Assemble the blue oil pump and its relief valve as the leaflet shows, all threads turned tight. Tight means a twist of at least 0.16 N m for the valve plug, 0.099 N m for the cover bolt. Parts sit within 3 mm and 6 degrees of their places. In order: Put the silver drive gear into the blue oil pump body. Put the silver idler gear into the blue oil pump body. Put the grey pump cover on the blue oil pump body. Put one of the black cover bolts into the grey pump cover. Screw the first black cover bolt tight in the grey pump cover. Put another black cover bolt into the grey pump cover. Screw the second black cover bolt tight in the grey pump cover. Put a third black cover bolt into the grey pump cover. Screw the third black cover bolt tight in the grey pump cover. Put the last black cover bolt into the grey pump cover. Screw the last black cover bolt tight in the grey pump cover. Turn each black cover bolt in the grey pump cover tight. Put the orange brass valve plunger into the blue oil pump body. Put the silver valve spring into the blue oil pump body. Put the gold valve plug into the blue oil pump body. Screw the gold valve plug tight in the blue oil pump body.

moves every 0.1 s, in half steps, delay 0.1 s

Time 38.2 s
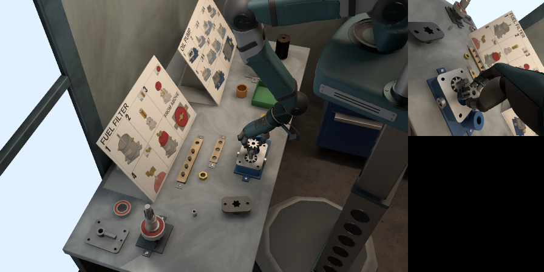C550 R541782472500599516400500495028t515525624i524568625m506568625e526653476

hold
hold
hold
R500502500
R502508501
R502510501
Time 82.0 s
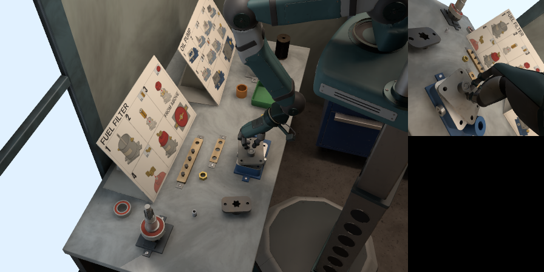C550 R538780470500600508400500504000t514551619i524551623m503549622e525650475

R507500504481530502500t504512493i497491496m502492496
R507500504482528504500t500478510i501509504m502509505
R505500503487518503500t498483510i501504504m501505505
hold
Rt498485508i500500501
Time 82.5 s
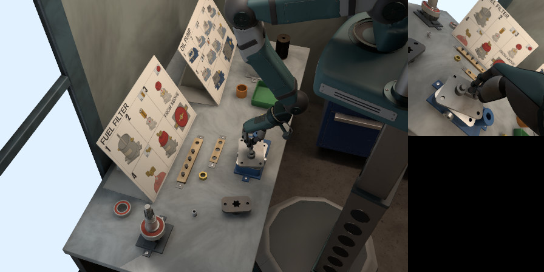C550 R540780470498600494403500525000t517558617i525551625m506546621e526651477

R500500500500500500500t499493503i498496498m500501501
Rt498490503i499498500m500504501
Rt497481504i501504501m500510502
Rt497474505i501512503m500517503
Rt497473506i502512502m500518504
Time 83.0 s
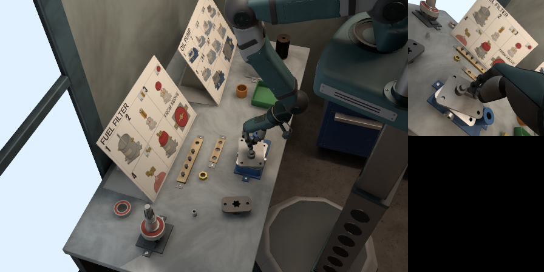C550 R540780470498600494403500526000t516556615i525551625m505547620e526651477

Rt497474507i502512503m500517505
Rt498484504i500508501
Ri499502500
Rt501499501i499500499m501503502
Ri499500499m501503502
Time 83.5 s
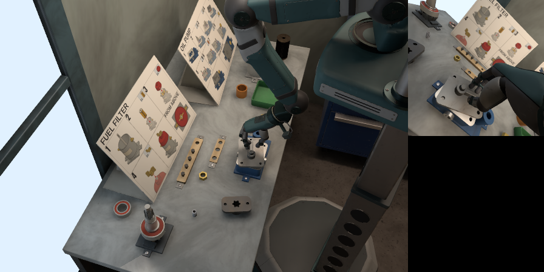C550 R540780470498600494403500526016t514531622i525563627m505561624e526651477

Rt501500501i499500499
R500492500m501504503
R498480499m502504503
R499474497500498500500t501501501i499500499m501501501
R499476497503494499500m500498499
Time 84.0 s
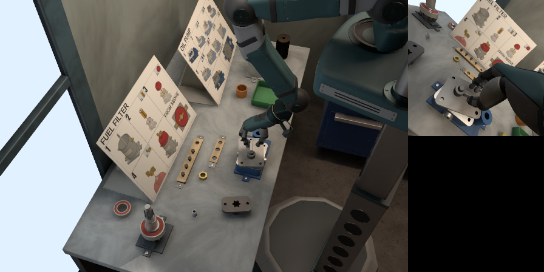C550 R540776470498600494403500525018t515531624i524563626m507565627e525648477

R501484498504494500500
R500494500503496499500
hold
hold
hold
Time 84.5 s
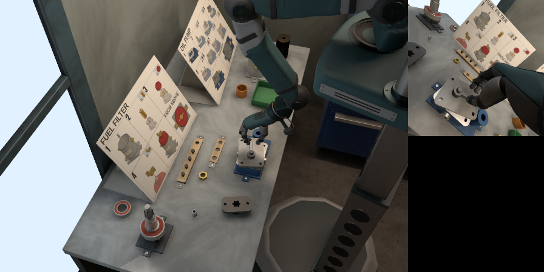C550 R540775470499600496403500522016t515531624i523563625m507563626e525646477

hold
R486506509503498499500t500504500i500496500m500494499
R473510518505496498500
R468512519507496499500t500504500i500496500m500495500
R474510516505496498500t500504500i500495500m499495500
R484506510t500504500m500495500
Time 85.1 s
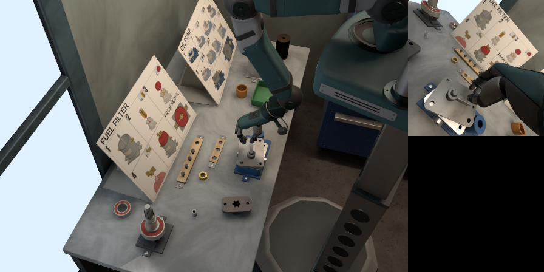C550 R534777473500600499402500520005t515536624i524558625m507556625e525645479

Rt500504500i500495500m500495500
Rt500504500i500495500
Rt500504500
R500502500t500502499i500499499m500498499
R500514500t500504499i500498499m499497499
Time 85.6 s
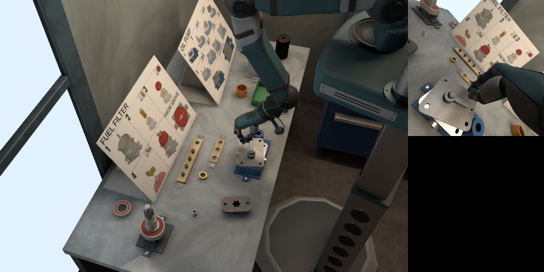C550 R533777474501600500402501519000t515541625i524552626m507551625e525644479

R502528501
R511528501m500498499
R520520501
R521510502500502500500
R521504502
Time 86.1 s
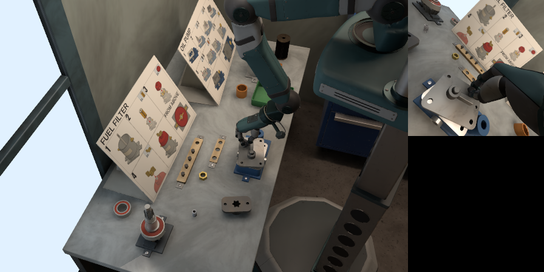C550 R535782474500600500402500520000t517545623i525553626m507552626e526650480

R524504501500502500500
R524504501500502500500
hold
hold
Rt497496501
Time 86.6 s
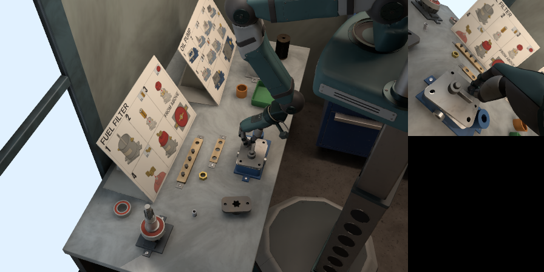C550 R538782474499600500402499521000t518548622i525555626m507552626e527652481

Rm499497499
R502500501500500500500
Rt497495501i499496499
hold
Rt498497500
R500500500
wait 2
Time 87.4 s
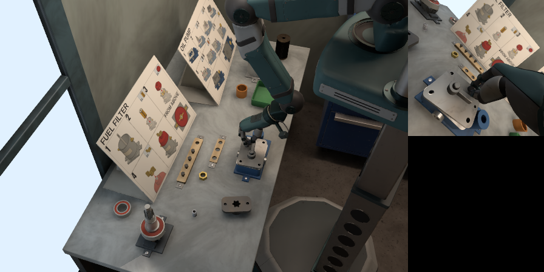C550 R537782475499600500402499521000t517545622i525553626m506550625e527651481

hold
R500500500
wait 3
Ri499497499
Rt498498500i499498499m500500499
Rt498493501i499503500m500504500
Rt498488502i501509501m500510501
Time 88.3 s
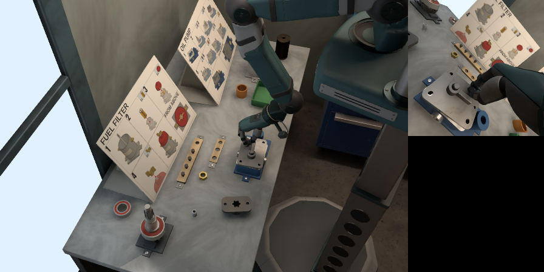C550 R537782475499600500402499521000t516544622i525553626m506550625e526651481

Rt498486502i500509500m500512501
Rt498485502m500508500
Rt498484503
Rt499484503i499501500
hold
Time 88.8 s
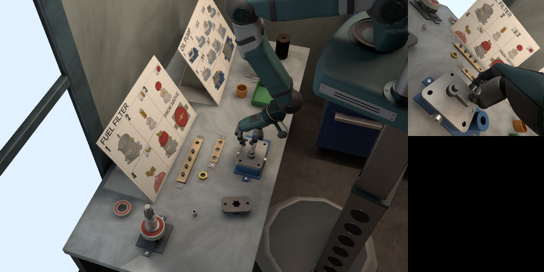C550 R536782475499600500402499521011t515536622i524562626m506562625e526651481

Rt500487503
Rt500487504
R510494498t500486504
R518482496
R521470495499500497500t500485503
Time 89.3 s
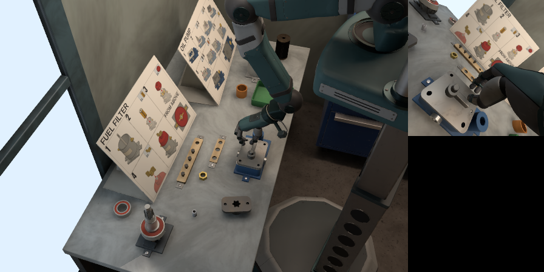C550 R537781475499600500402499521014t515533624i524562626m506562625e526649481

R511464497t500499500
R502472501t500507499
R499486502t500508498
Rt500506499
Rt500503499
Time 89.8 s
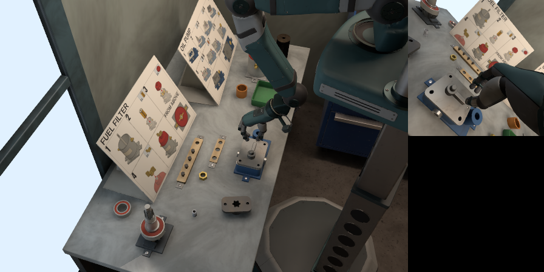C550 R539775474500600500402500521018t515529625i524562626m506562625e526645481

hold
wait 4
R498502499t500499500i500502500
Rt500491502i500511502m500495496
R500500500t500476502i498527502m499482478
Rt500465500i496534500m499482462
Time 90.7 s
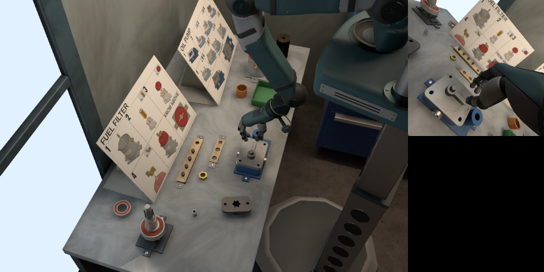C550 R539775474500600500402500521028t515521626i523576628m505553617e526645481

Rt500467497i493530496m500491461
Rt500479496i494517496m501498476
Ri496507497m501499490
Rm501500495
Rm500501496
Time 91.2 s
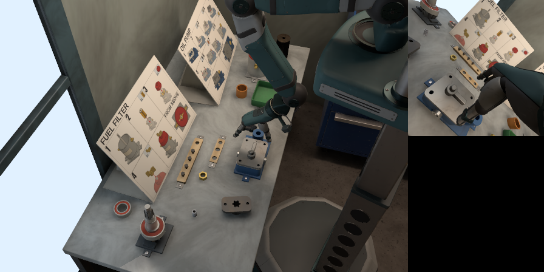C550 R539775474500600500402500521069t515488623i516603625m506543577e526645481

hold
Rm500500499
hold
hold
hold
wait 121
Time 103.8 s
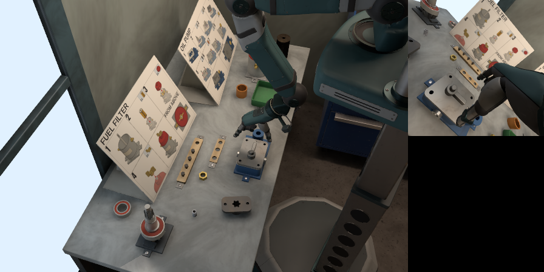C550 R539775474500600500402500521071t515488623i516604624m506544574e526645481

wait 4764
R498500499501498503500t500502501i499498501
R484498501504494509500t500517501i499487501
R468498501509490518500t500517501i500488501
R454502501512488524500i500488500
R445508501515486528500t500511500i500489500
R438512502517484529500t500515500i500489500
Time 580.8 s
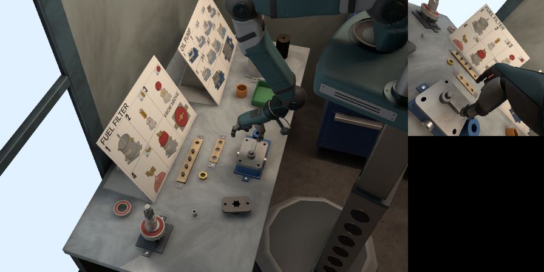C550 R533775475489599505402489515047t515504624i515590626m506544574e526648479

R432514501518484525500t500514500i500489500
R418518502519484516500t500511500i500488500
R406520503518482505500t500509500i500488500
R399522504515482492500t500508500i500494500
R399522504515482481500t500502500i500494500
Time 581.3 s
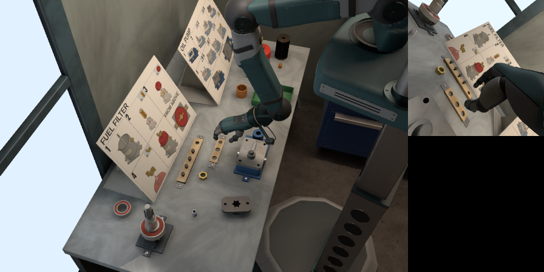C550 R510779476472594518404472495018t515524624i515570626m506544574e526652475

R408520504512484472500t500503500
R418518502510484472500t500502499i500494499m500500499
R436512503507488474500t500502500i500499500m500500501
R454508501504492479500m500500501
R475502501501496489500i500501500
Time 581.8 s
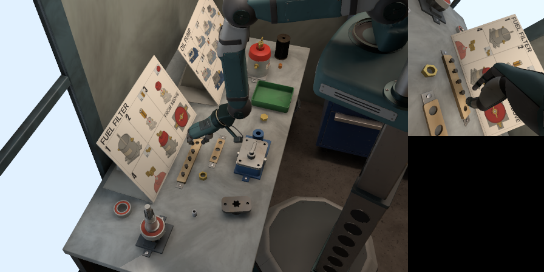C550 R490784477490596525402494481012t515528624i515565626m506543574e524646473

hold
hold
R501500498
hold
hold
R500516500
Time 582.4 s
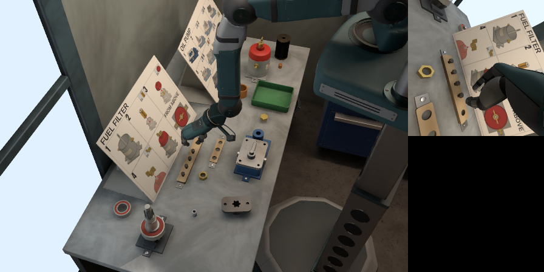C550 R488785477492597525402497480012t515528624i515566625m506543575e524646473

R500530500502498501500
R502538501
R502538501
R500532500
R500524500
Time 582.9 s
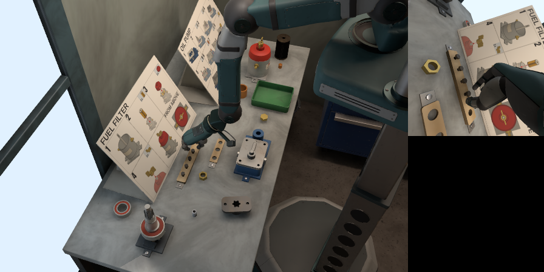C550 R488793477492596526402497479012t515528624i515566625m506543575e525653473

hold
hold
R501500498
hold
R500500500
hold
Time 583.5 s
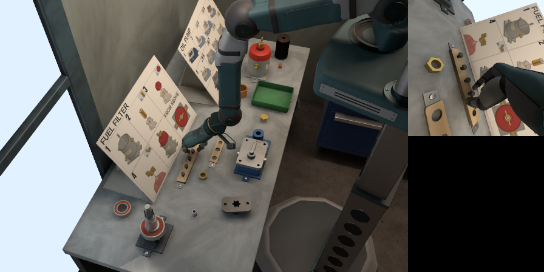C550 R488795477492596525402497479012t515528624i515566625m506543575e526656472

Rt500505500i500495500
hold
Rt500505500i500495500
Rt500505500i500495500
Rt500505500i501495500
Rt500503500i500498500
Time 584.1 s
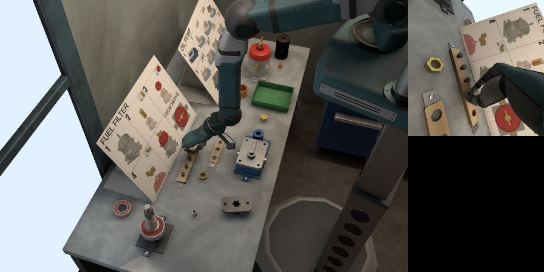C550 R488795477492596525402497479003t515534625i516560626m506543575e526656472

Rt501504498i501496498m500500499
Rt501507497i501492497m500500497
Rt501510496i502489496
Rm500500497
Rm500500497
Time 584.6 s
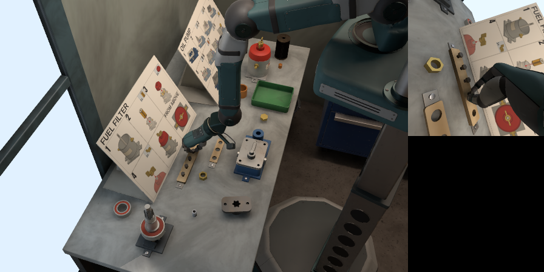C550 R488795477492596525402497479001t515535624i516559625m506544572e526656472

Rm500500497
Rm500500497
hold
Rm500500497
R500490500
R500474500m500500497
R506456501
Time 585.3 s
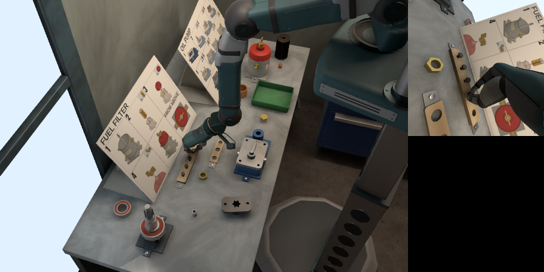C550 R488794477492596525402497479001t515535624i516559625m506544566e526654473

R520442501m500500497
R543444504501502498500
R573462506501504498500
R596478509500506500500
R605486510500506500500
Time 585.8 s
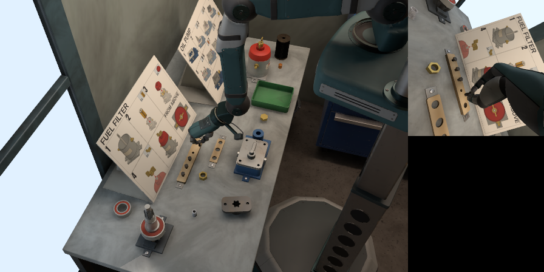C550 R499782478492596526402497481001t515535624i516558625m507544563e524643475

R605490511500508500500
R605492510500508500500
R603494510500508500500
R598494510500510500500
R583496509500508500500
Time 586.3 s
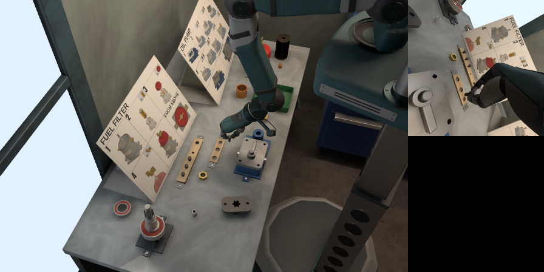C550 R523779480493596526401497487001t515535624i516558625m507544563e525645479

R560502506500506500500
R534506504501504498500
R514504503
hold
hold
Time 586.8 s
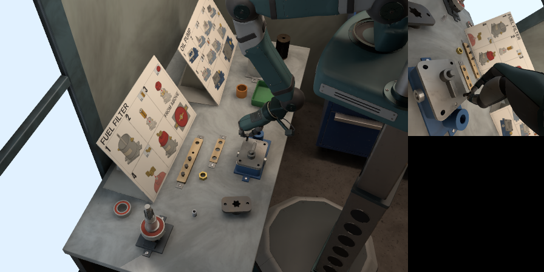C550 R536779481495596526400497491001t515535624i516558625m507544563e527650483

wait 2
R500504500
R500506500
R502508501
R500510500
R500512500
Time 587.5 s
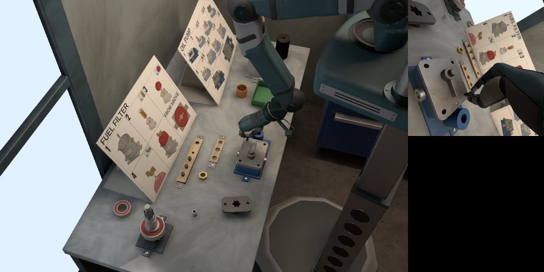C550 R537781481495596526400498492001t515535624i516558625m507544563e527652483

R500512500
R500498500t502508498m500501500
R500492500
hold
hold
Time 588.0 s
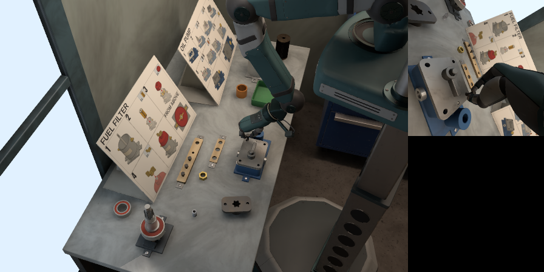C550 R536781481495596526400498492001t516535624i516558625m507545563e527652483

hold
hold
R500498500
R500496500
hold
R498498499
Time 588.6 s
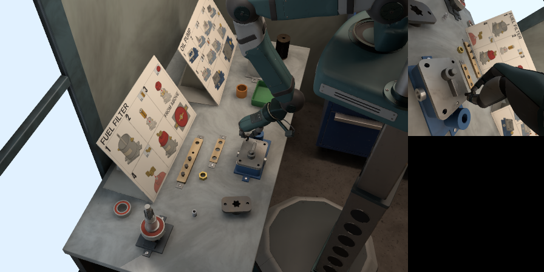C550 R536780481495596526400497492001t516535624i516558625m507545563e527651483

R498502499
R498504499
R500506500
R500506500
hold
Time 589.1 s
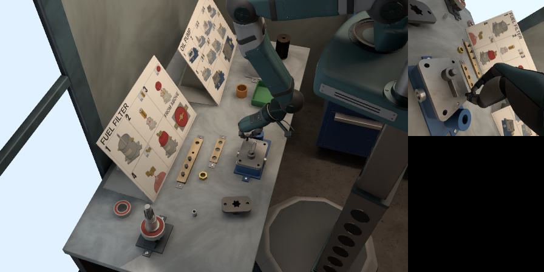C550 R536782481495596526400497491001t516535624i516558625m507545563e527652483

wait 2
R500502500
R500506500
R500508500
R501508498
R501508498
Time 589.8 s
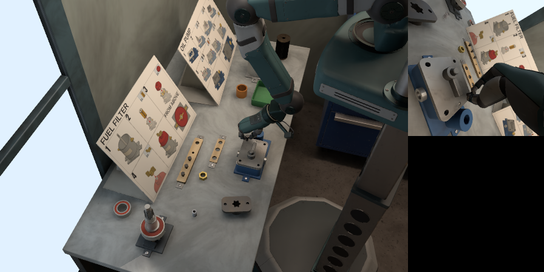C550 R536783481495596526400497491001t516535624i516558625m507545563e527653483

hold
hold
hold
R499498502496508500500
R501498503489516499500
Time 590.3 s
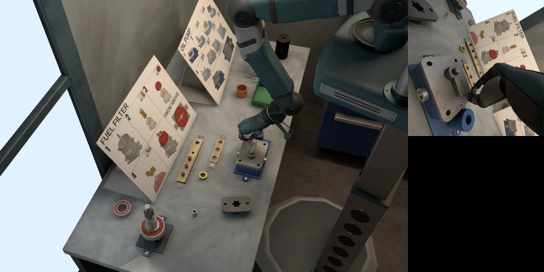C550 R536784481495596526400497492001t516535624i516558625m507545563e528654483

R500498504485522499500
R500500504482524500500
R501500503484524501500
R501500503486520502500
R501502503490514502500
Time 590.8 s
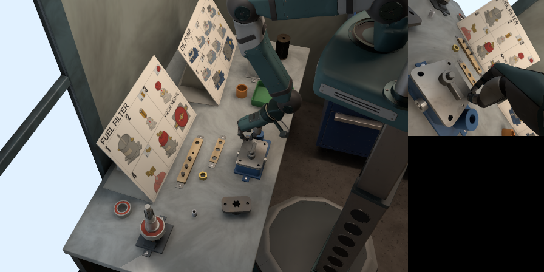C550 R536784481499599513401497511001t516535624i516558625m507545563e528652486

R500506504
hold
R500502500500500500500
R500500500
hold
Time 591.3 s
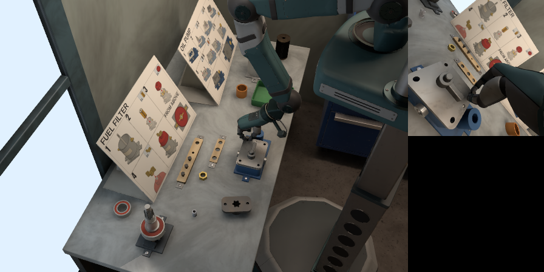C550 R536784482499599510401497516001t516535624i516558625m507545563e528653486

Rt502507498i501493498
Rt500502499i500498499
Rt500499500i500501500
Rt500499500i500501500
R501500503498502499500t500499500
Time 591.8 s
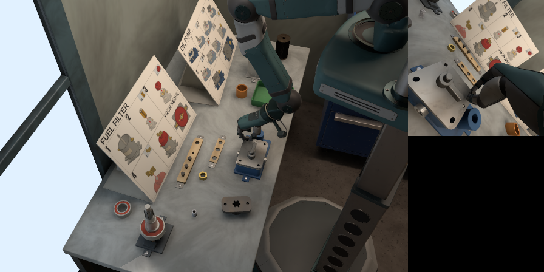C550 R536784482499599510401497516004t516533624i516559625m507545563e528653486

R503500508494512499500
R503498515488522501500
R504496518487526500500
R504498518488522501500
R494498515493514501500m500500502
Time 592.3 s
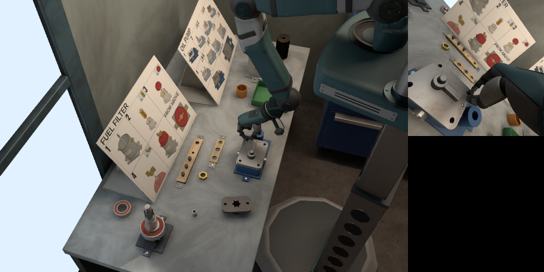C550 R537784484500600502405499530004t516533624i516560625m507545563e529652491

R485500508i500501500m500498504
R484500492500496500500t499500500i499501500m500499507
R491500478501490498500i499501500m500500504
R491500470500488500500t501500500m500500503
R491500469500488500500t504501500m500500502
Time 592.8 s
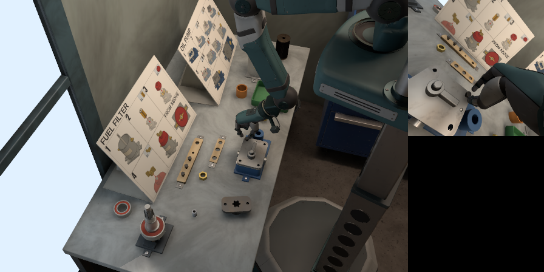C550 R534784483500600500405500530007t511530624i515561625m507544569e528651488

R507500474t505504500
R523500485t504505499m500500502
R525500504500504500500t501502500m500500502
R517500520500510500500m499500502
R514500530500512500500t499495501
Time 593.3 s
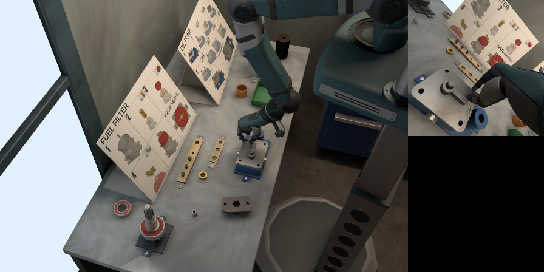C550 R537784480500600500404500528002t516535624i515562626m507543572e528652487

R513500531500512500500m500500501
R497500528
R476500517i501496499
R472500497500496500500i500499500
R484500478500490500500m500500501
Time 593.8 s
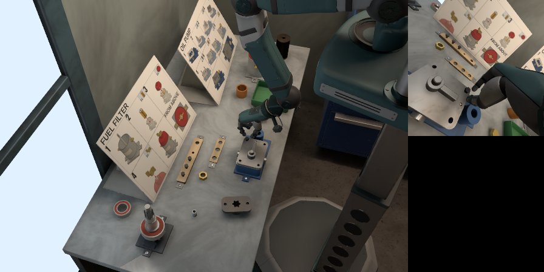C550 R536784485500600500406500534005t515532624i516561625m507543573e530651491

R491500470500488500500t501501500
R491500470500488500500
R506500476500492500500t504505499
R524500483t503506499
R528500503500504500500t501502500
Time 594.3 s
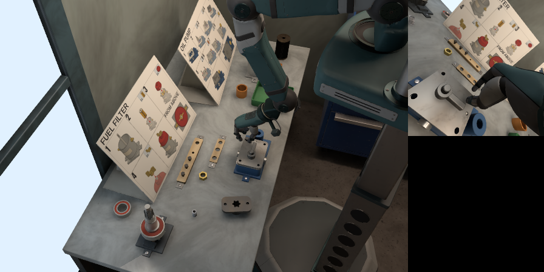C550 R534784479500600500403500526006t515531625i515561625m507543574e527651485

R518500521500510500500t500498501
R514500530500514500500t499495501
R516502531500514500500i500497499
R514502521i500495499
R507500508i501495499
